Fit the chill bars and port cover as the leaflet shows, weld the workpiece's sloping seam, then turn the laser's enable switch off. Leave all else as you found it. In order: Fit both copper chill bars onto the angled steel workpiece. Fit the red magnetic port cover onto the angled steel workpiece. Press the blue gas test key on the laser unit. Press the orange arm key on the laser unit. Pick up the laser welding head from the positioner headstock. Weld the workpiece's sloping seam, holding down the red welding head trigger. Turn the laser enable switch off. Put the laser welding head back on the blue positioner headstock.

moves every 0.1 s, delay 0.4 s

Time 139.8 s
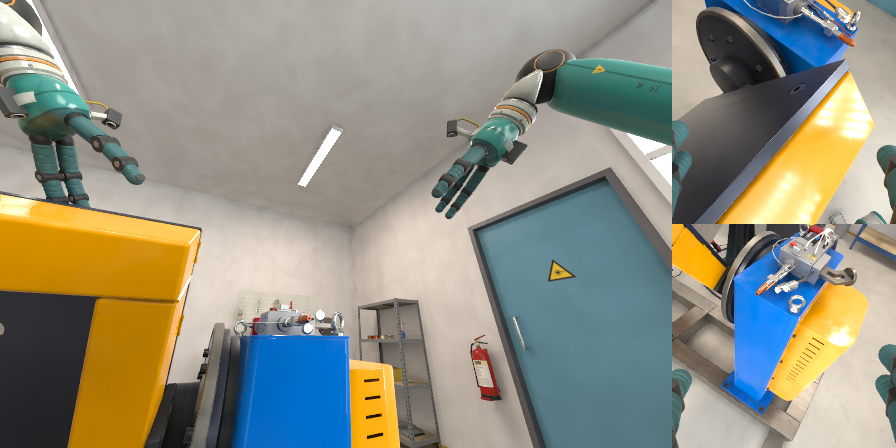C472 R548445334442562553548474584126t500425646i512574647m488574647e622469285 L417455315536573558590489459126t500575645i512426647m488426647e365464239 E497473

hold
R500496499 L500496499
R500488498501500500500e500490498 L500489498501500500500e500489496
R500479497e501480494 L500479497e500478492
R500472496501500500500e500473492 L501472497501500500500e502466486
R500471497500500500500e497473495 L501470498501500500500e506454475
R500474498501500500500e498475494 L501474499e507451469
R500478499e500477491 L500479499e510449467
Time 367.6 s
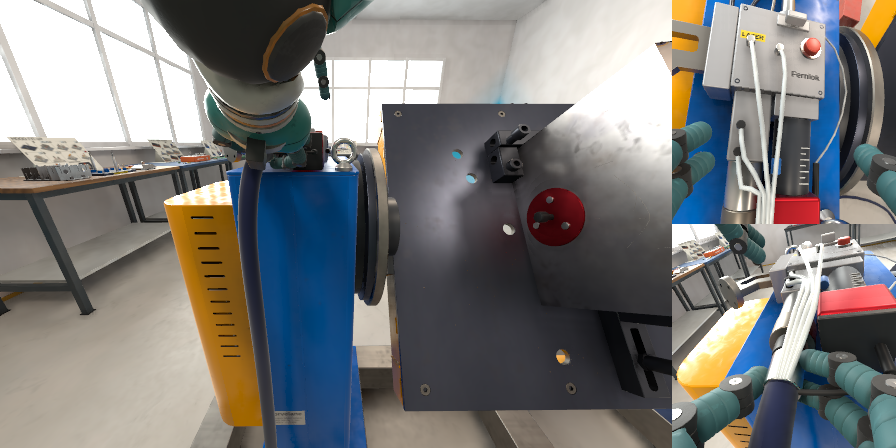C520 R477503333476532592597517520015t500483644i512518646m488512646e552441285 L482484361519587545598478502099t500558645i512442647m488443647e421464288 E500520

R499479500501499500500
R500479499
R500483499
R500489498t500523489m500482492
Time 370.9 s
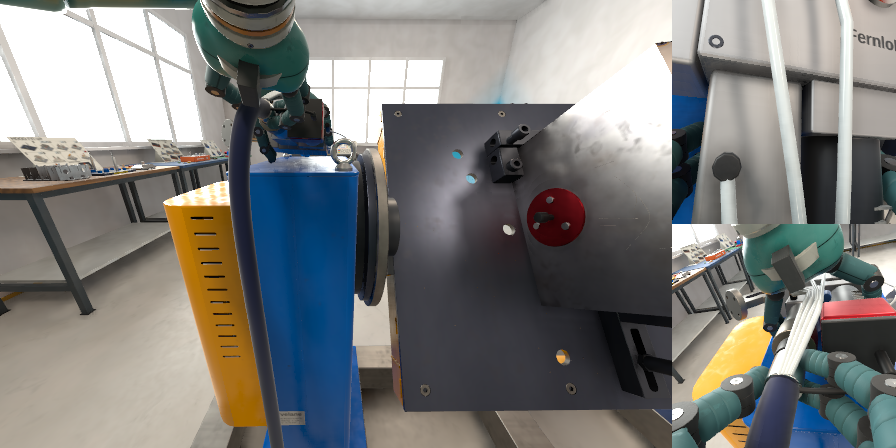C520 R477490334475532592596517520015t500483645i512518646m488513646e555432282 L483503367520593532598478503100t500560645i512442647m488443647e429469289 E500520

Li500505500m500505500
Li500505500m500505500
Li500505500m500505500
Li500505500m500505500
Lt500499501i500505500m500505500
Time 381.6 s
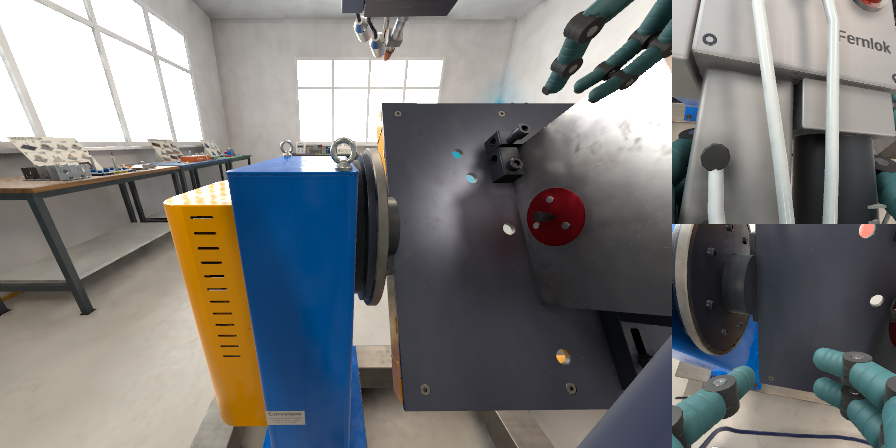C520 R572483327486581556598503521040t500471646i512528647m488528647e626430235 L522461303523588541597475501071t500552644i512462646m488465645e439437284 E500520

R496504490484525520500
R495504489482527521500
R494503489480530523500
R493501489478532524500
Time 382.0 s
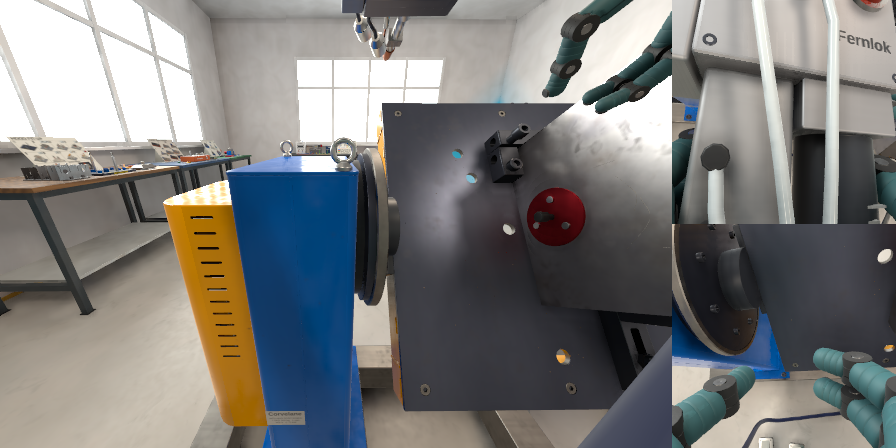C520 R571485324481585549597523498040t500471646i512528647m488528647e627431235 L522461303523588541597475501071t500552644i512462646m488465645e439437284 E500520

R492499489475534524500
R490496489473535524500
R489492491472536524500e499499501
R489489492470536524500e499499501
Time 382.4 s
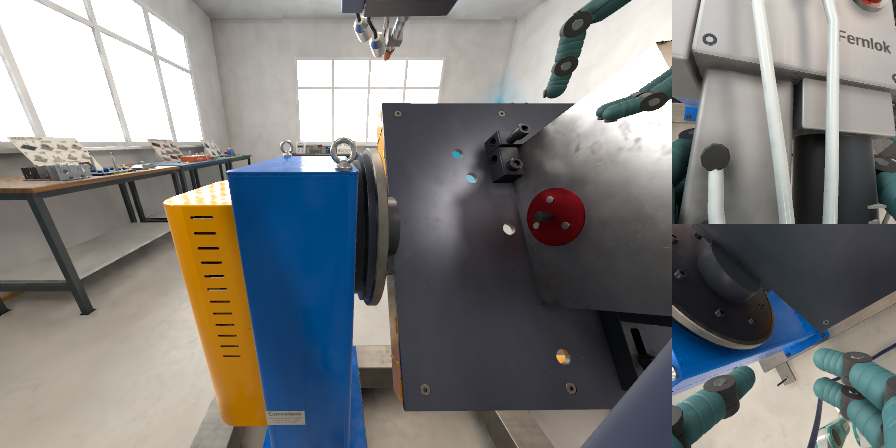C520 R569487320469588536575545452040t500471646i512528647m488528647e627432236 L522461303523588541597475501071t500552644i512462646m488465645e439437284 E500520

R488486493468535524500e500500500
R489484495466534524500
R490480498466532523500
R492478499466530523500
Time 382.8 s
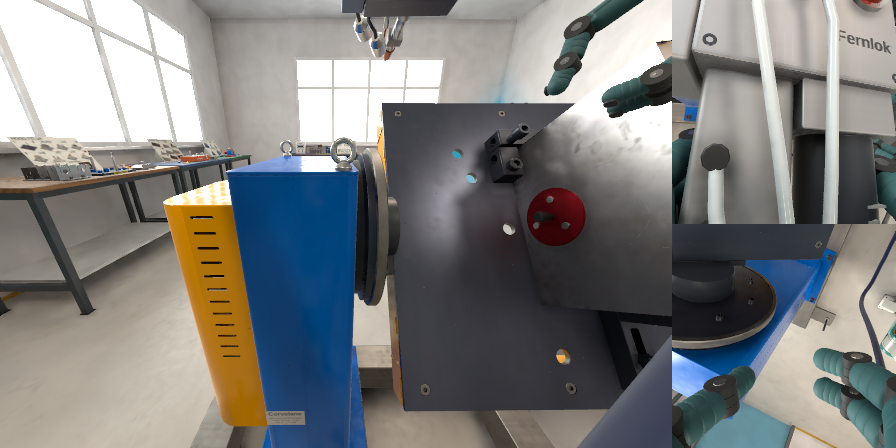C520 R564486315451585521520535408040t500471646i512528647m488528647e627433236 L522461303523588541597475501071t500552644i512462646m488465645e439437284 E500520

R493477500466527522500
R495476502466524521500
R496475504467522520500
R498475505469519519500
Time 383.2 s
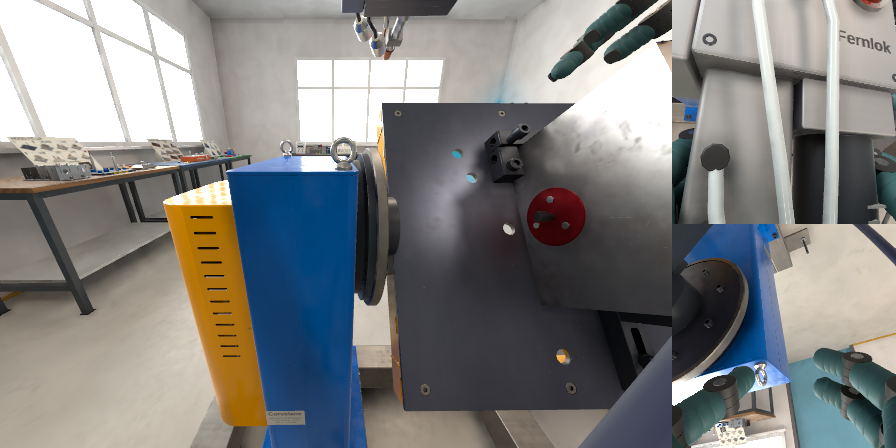C520 R559479314431571512467483407040t500471646i512528647m488528647e627433237 L522461303523588541597475501071t500552644i512462646m488465645e439437284 E500520

R500476505471516518500
R501478505474513517500
R502480505477511515500
R502482505480509513500
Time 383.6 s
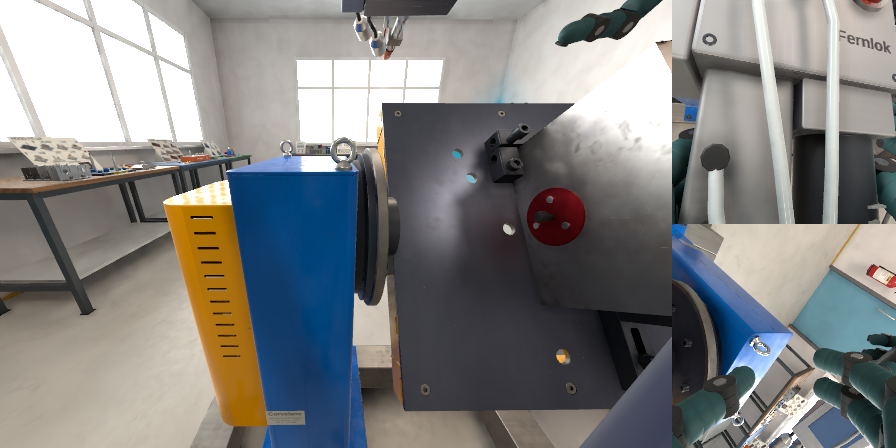C520 R556468315414551510452430447040t500471646i512528647m488528647e627434237 L522461303523588541597475501071t500552644i512462646m488465645e439437284 E500520

R502485504483507511500
R502488503487505508500
R502491501491503506500
R501494500495502504500
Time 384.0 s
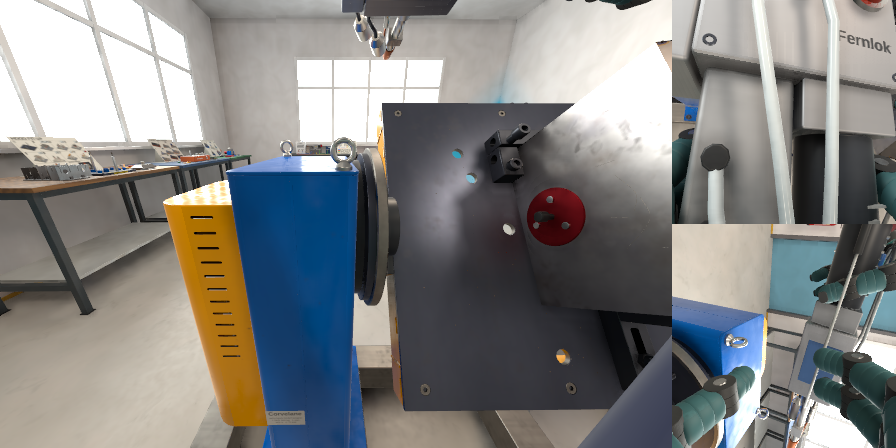C520 R557458318406532512467406489040t500471646i512528647m488528647e627435238 L522461303523588541597475501071t500552644i512462646m488465645e439437284 E500520

hold
hold
hold
hold
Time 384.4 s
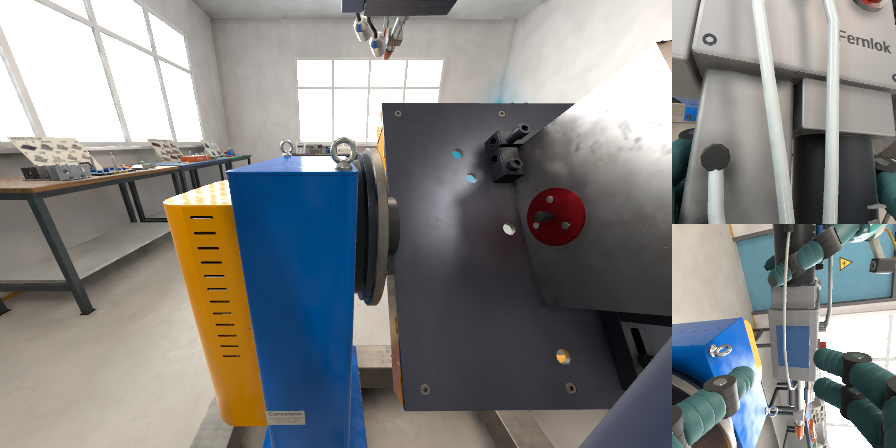C520 R558452320403522514480403511040t500471646i512528647m488528647e628435238 L522461303523588541597475501071t500552644i512462646m488465645e439437284 E500520

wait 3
E495495
E474475
E447447
E427427
E428428
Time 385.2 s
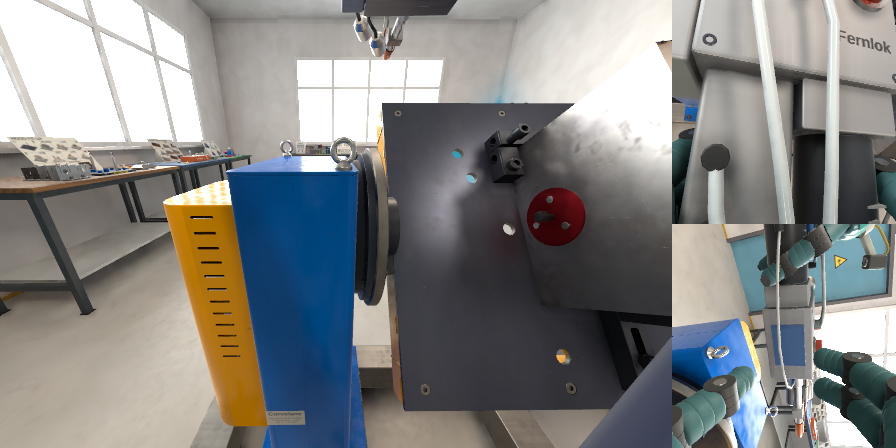C520 R558452320403521514481403513040t500471646i512528647m488528647e628435238 L522461303523588541597475501071t500552644i512462646m488465645e439437284 E500520

E451450
hold
hold
hold
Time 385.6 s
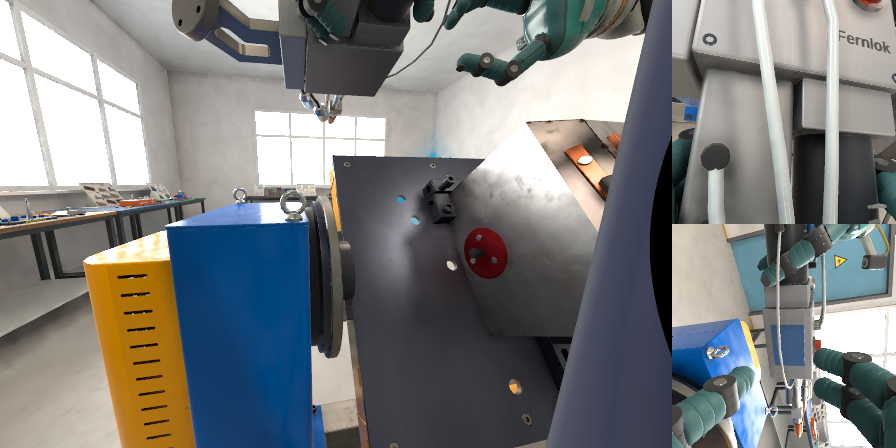C507 R536457330402521493479403509040t500471646i512528647m488528647e622440266 L504466306513588545594475523071t500552644i512462646m488465645e428442269 E487507

hold
hold
hold
hold
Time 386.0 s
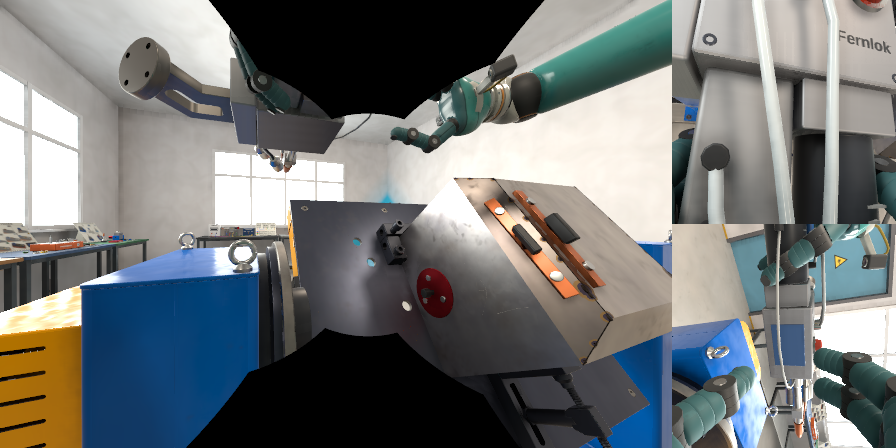C500 R523459335404521481478403506040t500471646i512528647m488528647e617443281 L495469307507588546590475534071t500552644i512462646m488465645e423445260 E480500

hold
hold
hold
hold
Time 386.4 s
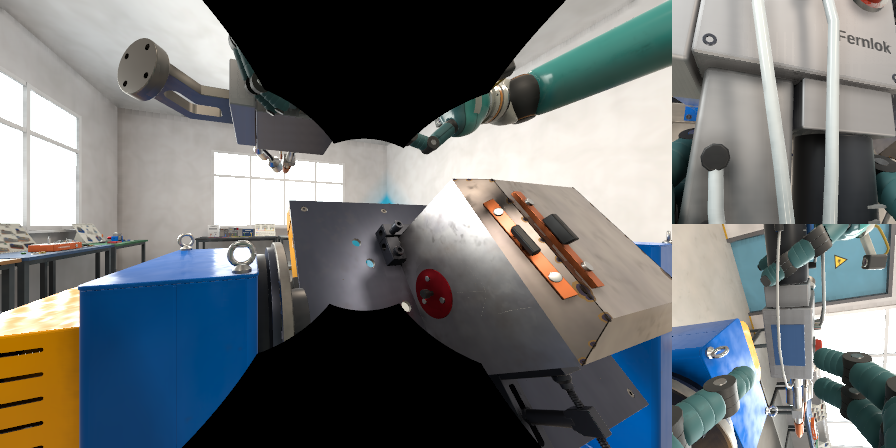C500 R523459335404521480478403506040t500471646i512528647m488528647e617443281 L494469307507588546590475534071t500552644i512462646m488465645e423445260 E480500

B500500499
B498499492
B495498480
B491497467
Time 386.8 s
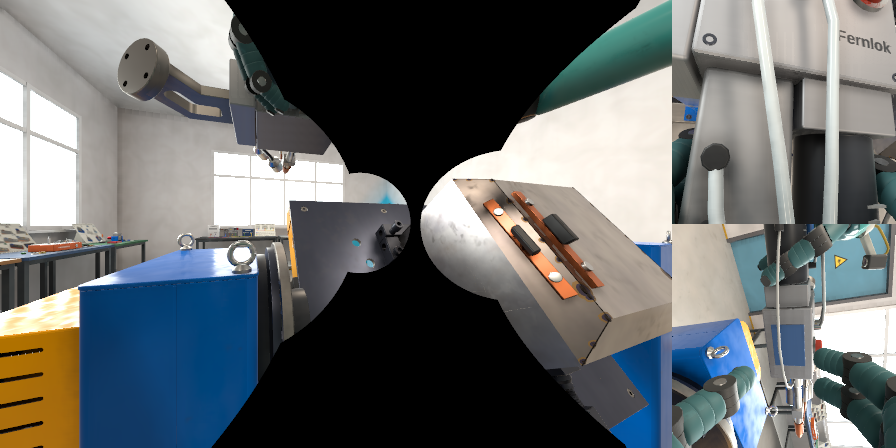C500 R523459335404521480478403506040t500471646i512528647m488528647e617443281 L494469307507588546590475534071t500552644i512462646m488465645e423445260 E480500

B488495454
B486494444
R501499498 B484494436
B482494430
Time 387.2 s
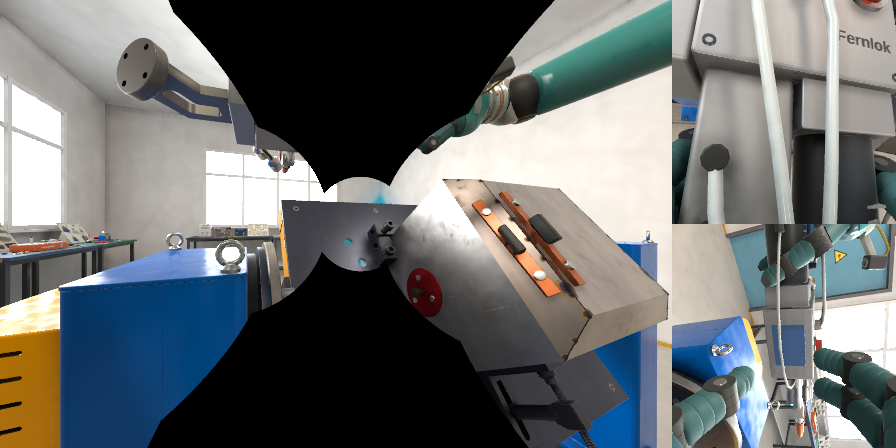C500 R523459335404521480478403506040t500471646i512528647m488528647e616443283 L494469307507588546590474535071t500552644i512462646m488465645e423445259 E480500

B481493426
B480493425
B481493427
B482494431
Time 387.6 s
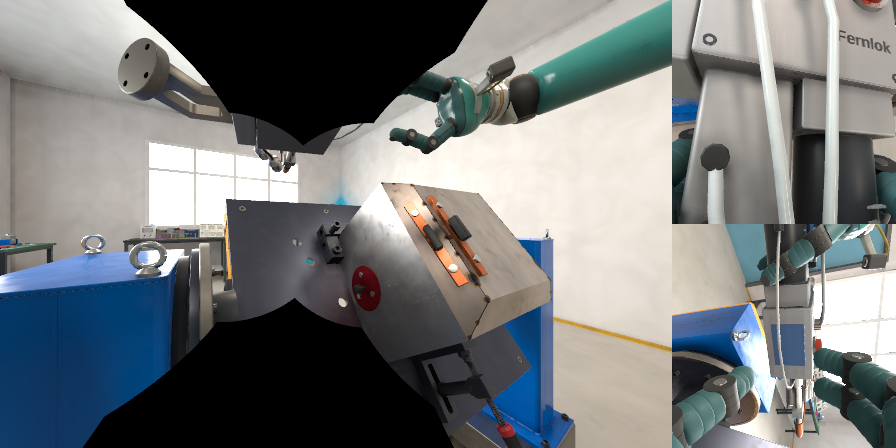C500 R523459335404521481478403506040t500471646i512528647m488528647e614443285 L494469307507588546590475534071t500552644i512462646m488465645e421445258 E480500

B484494437
B486495445
B489496456
B492497468
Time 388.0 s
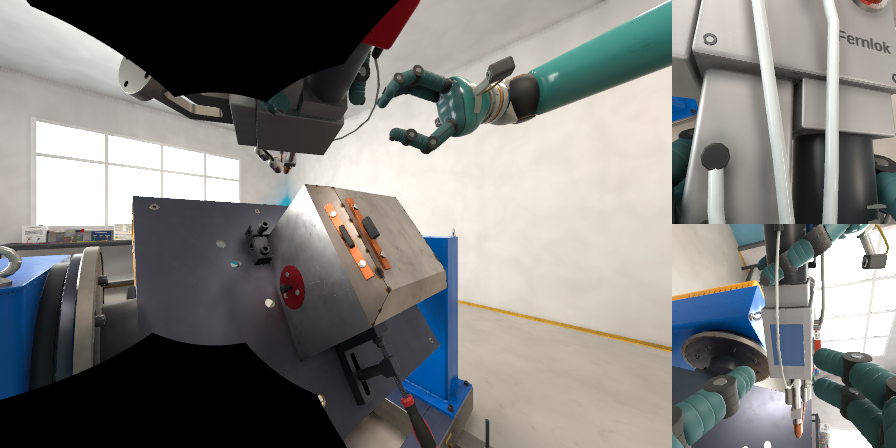C500 R523459335404520481478403506040t500471646i512528647m488528647e613443285 L495469307507588546591475534071t500552644i512462646m488465645e421445259 E480500

B496498481
hold
hold
hold
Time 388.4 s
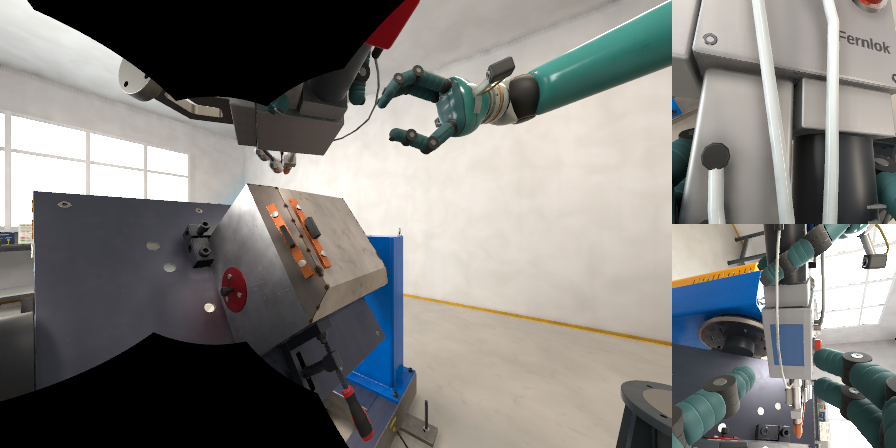C500 R523459335404520481478403506040t500471646i512528647m488528647e615443283 L495469307507588546591475534071t500552644i512462646m488465645e422445260 E480500

hold
hold
hold
hold
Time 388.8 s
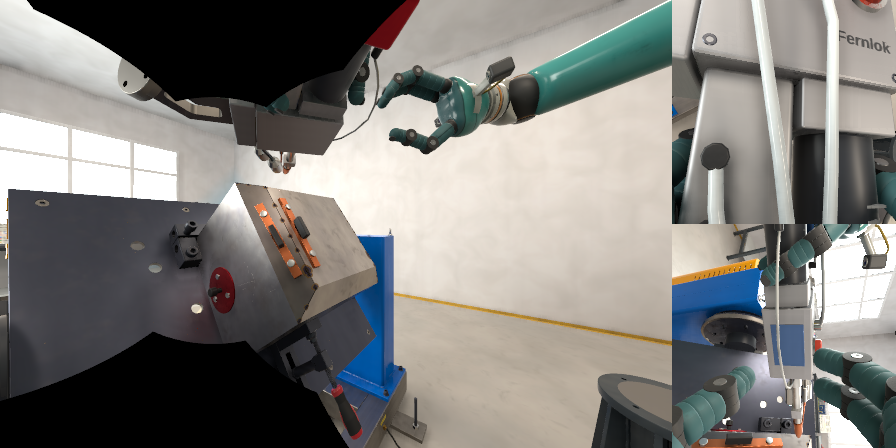C500 R522459335404521480478403506040t500471646i512528647m488528647e617443281 L494469307507588546590475534071t500552644i512462646m488465645e424445260 E480500

hold
R498500499t500494500i500505500m500506500
R496500498t500486500i500514500m500514500
R494500497t500478500i500521500m500521500
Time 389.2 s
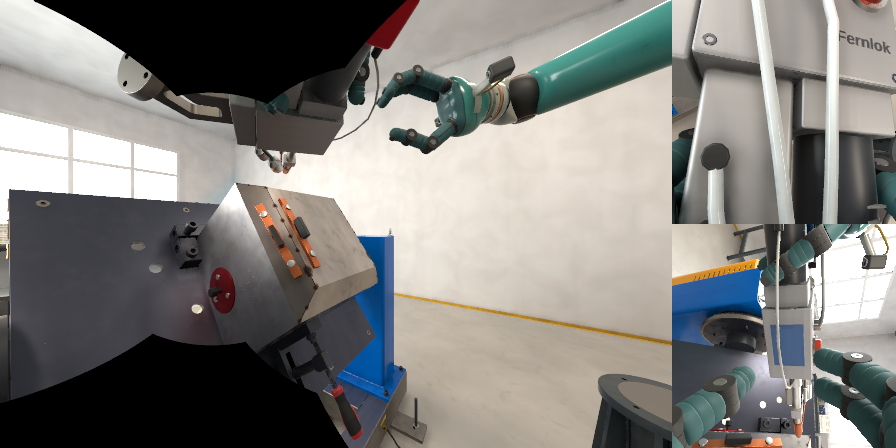C500 R523459335404521480478403506040t500471646i512528647m488528647e616443282 L494469307507588546590475534071t500552644i512462646m488465645e423445260 E480500

R492500497501501500500t500476500i500524500m500524500
R491500497
R491500498
R491501498500500501500
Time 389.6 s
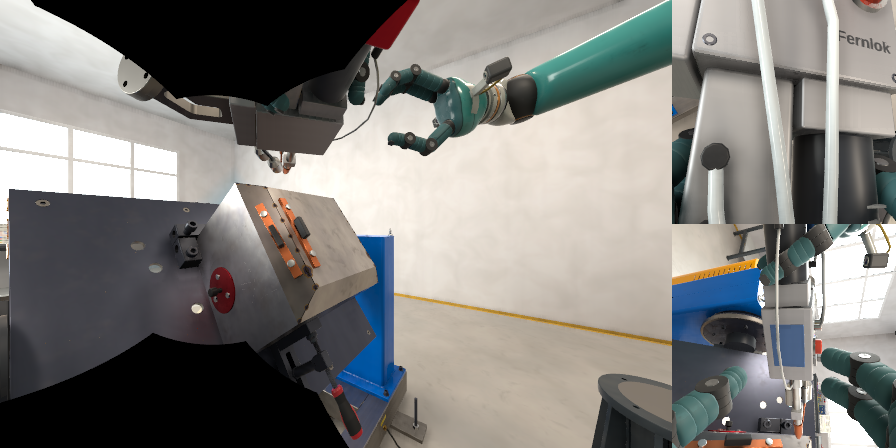C500 R521460335404521481478403506058t500462646i512537647m488537647e616443282 L494469307507588546590475534071t500552644i512462646m488465645e423445260 E480500

R491501498i500502500
R491501497501501501500i500501500
R491500497
R491500498
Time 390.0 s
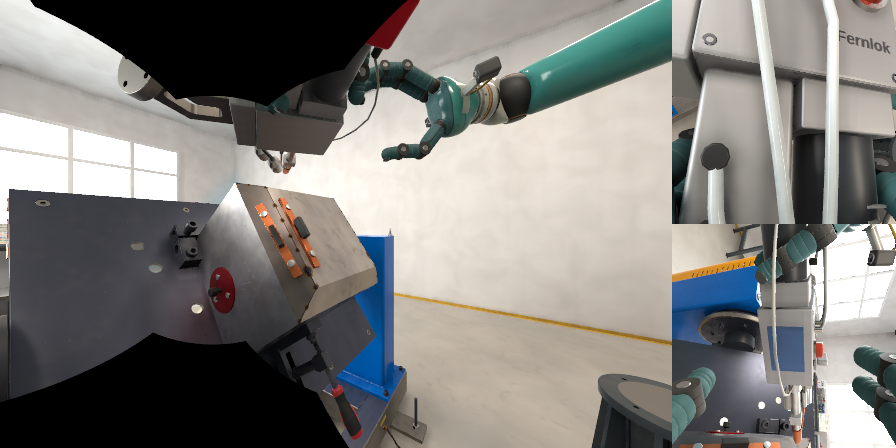C500 R517460334404521481478403505098t500442646i512557647m488557647e615443283 L494469307507588546590475534071t500552644i512462646m488465645e423445260 E480500

R490501497
R489502497
R488502497
R486501497
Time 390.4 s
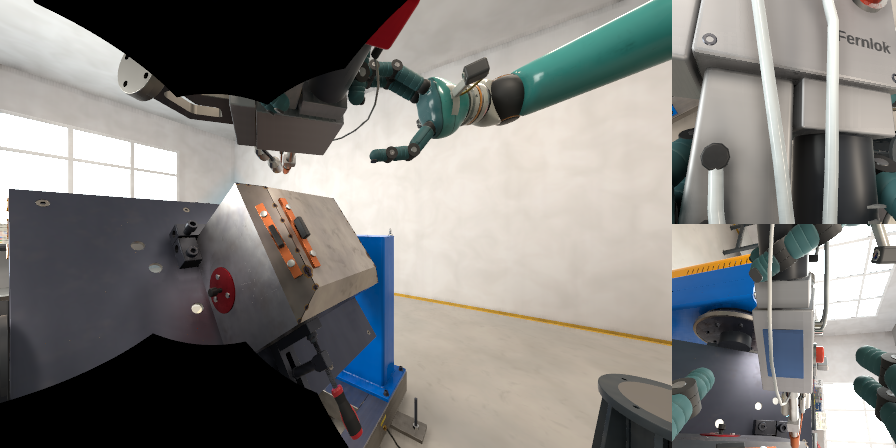C500 R513460334404520482479402505099t500441646i512558647m488557647e614442284 L494469307507588546590475534071t500552644i512462646m488465645e423445260 E480500

R485502496
R485503496501501500500
R485503496
R484502496
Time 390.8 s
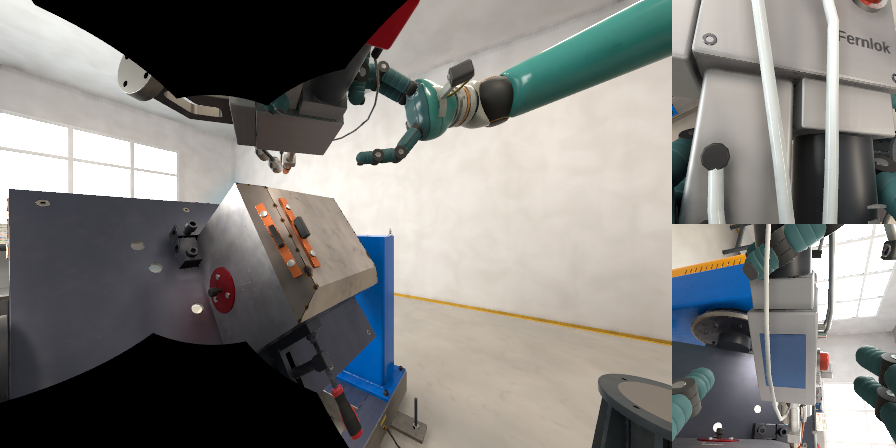C500 R508461333404520482479402505099t500441646i512558647m488557647e612442285 L494469307507588546590475534071t500552644i512462646m488465645e423445260 E480500

R485502496e490496505
R488502496
R491501496
R496501498
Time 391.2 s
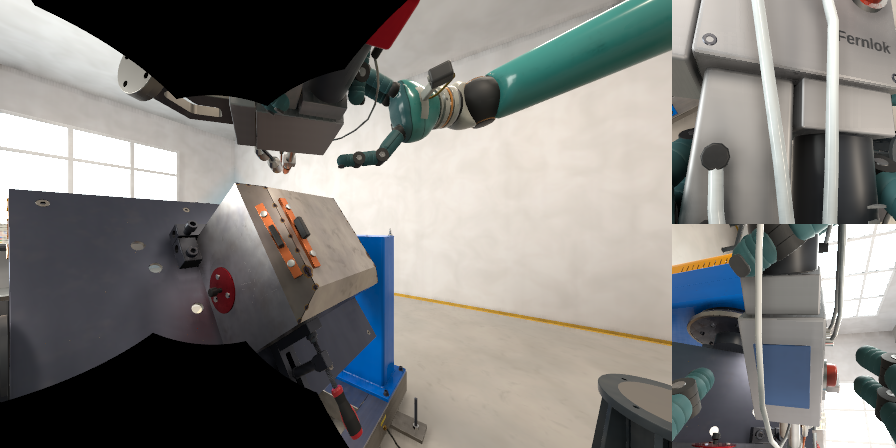C500 R501463332403520483479402504099t500441646i512558647m488557647e609441287 L494469307507588546590475534071t500552644i512462646m488465645e423445260 E480500

R499499499
hold
hold
hold
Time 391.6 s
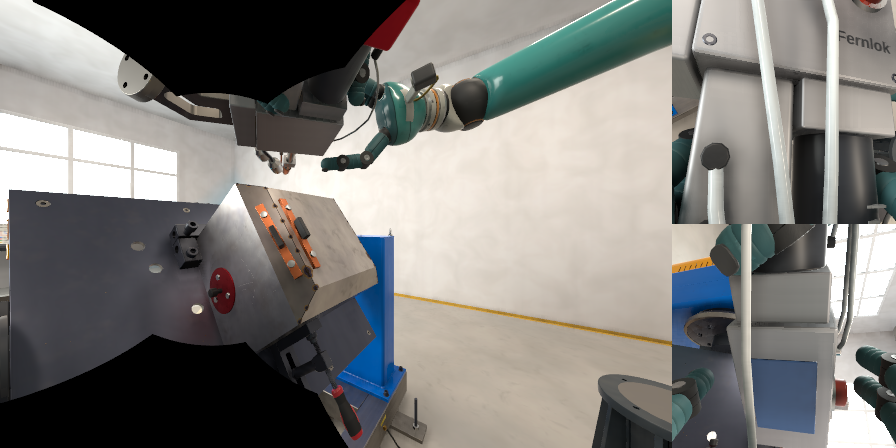C500 R496464331403520483479402504099t500441646i512558647m488557647e606440289 L494469307507588546590475534071t500552644i512462646m488465645e423445260 E480500

Rt500510500i500489500m500498500
Rt500522502i500481501
Rt500521501i500482501
Rt500516499i500483500
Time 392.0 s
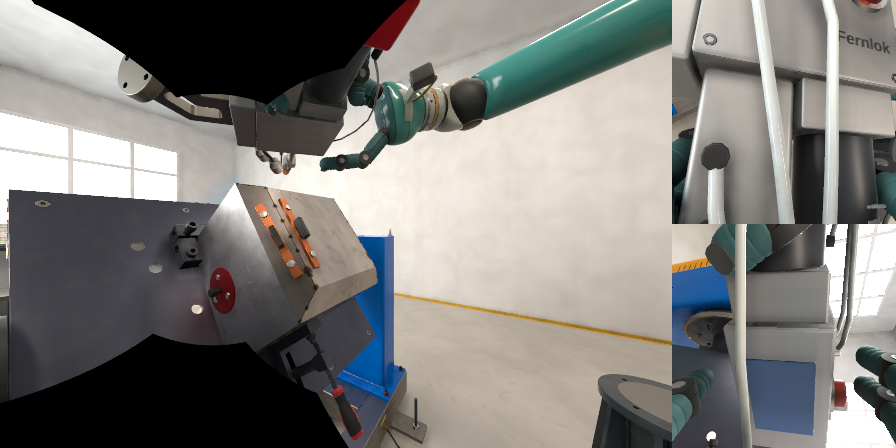C500 R496464331403520483479402504099t500441646i512558647m488557647e606440289 L494469307507588546590475534071t500552644i512462646m488465645e423445260 E480500

Rt500509498i500484499
Ri500484499
Rt500506498i500483497
Rt500510497i500483497
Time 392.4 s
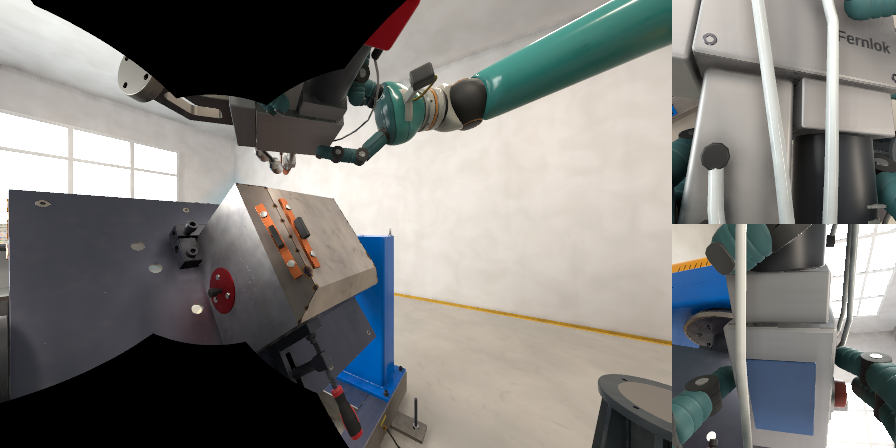C500 R496464331403520483479402504069t500462647i512540648m488556647e606440289 L494469307507588546590475534071t500552644i512462646m488465645e423445260 E480500

Rt500513496
Rt500516496
Rt500518496
Rt500519497
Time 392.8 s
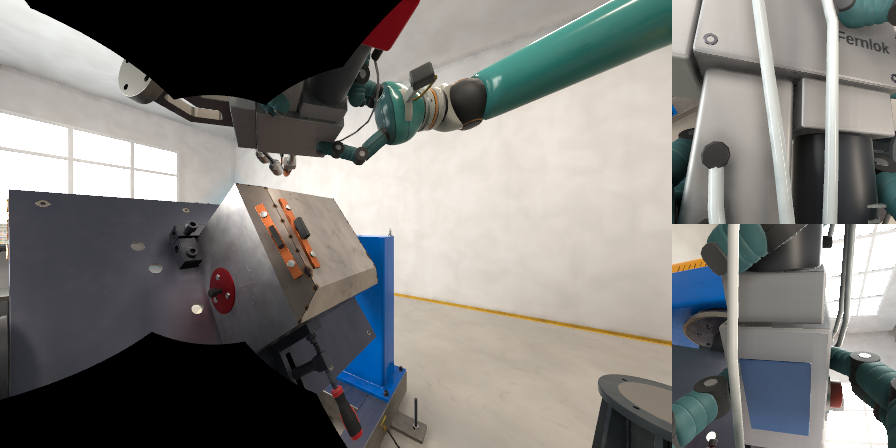C500 R496464331403520483479402504063t500464646i512535648m488556647e606440289 L494469307507588546590475534071t500552644i512462646m488465645e423445260 E480500

hold
R498499502 L498493500
R496499505 L496493504
R493499510500499499500 L493494509
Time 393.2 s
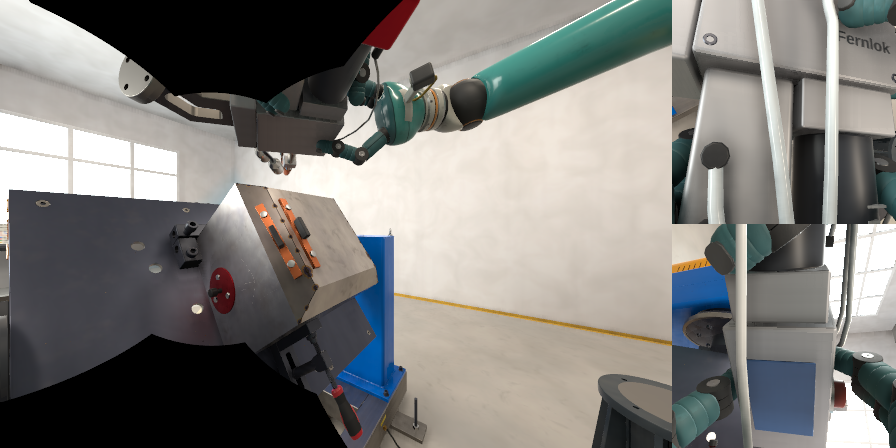C500 R496464331403519483480402505061t500468645i512537648m488556647e606441290 L494469307508588546590474534071t500552644i512462646m488465645e423445260 E480500

R490499513 L491494512499499501500
R489499514 L490493513
R490498514500500499500 L490493512
R490498513 L490493512
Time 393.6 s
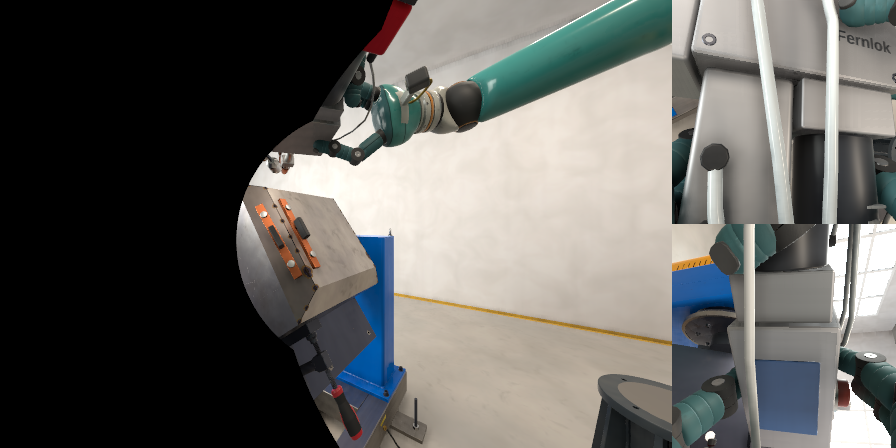C500 R495464333403520483479402504060t500470646i512539648m488556647e604441291 L493469309507588547590474534071t500552644i512462646m488465645e423445260 E480500

R490498514500499499500 L490493512500499501500
R490499514 L491493512
R490499514 L491493512
R490499514500500499500 L491493512500499501500
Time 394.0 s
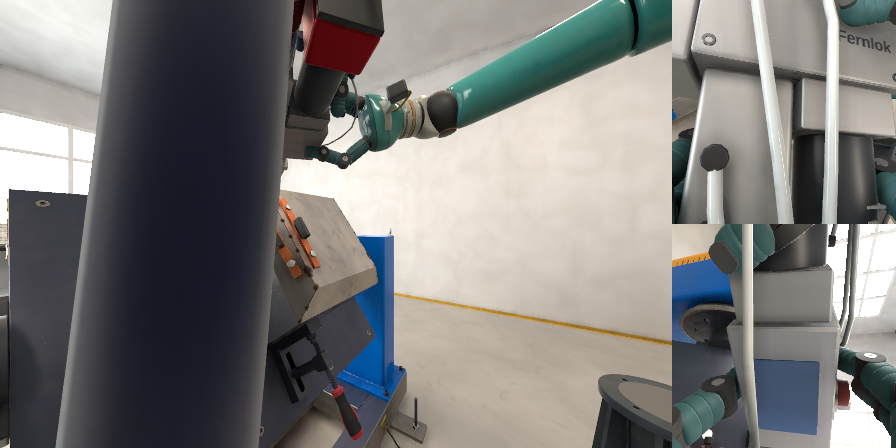C500 R490464339404520482478402504060t500470646i512539648m488556647e598441295 L489469315508588546590474535071t500552644i512462646m488465645e422447260 E480500

R490498514 L491493512
R490499514500500499500e479500507 L490493512
R491499513 L491493511
R492498510 L493493509500499501500
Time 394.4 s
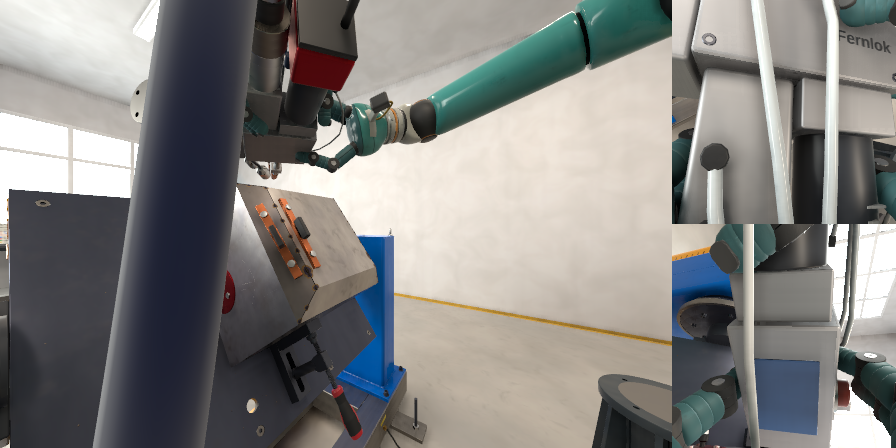C500 R485464346404521481478403504060t500470646i512539648m488556647e590442299 L485468322508588546589473536071t500551644i512462646m488465645e421448260 E480500

R495498507500500499500 L495492505
R498499503 L498493501
hold
hold
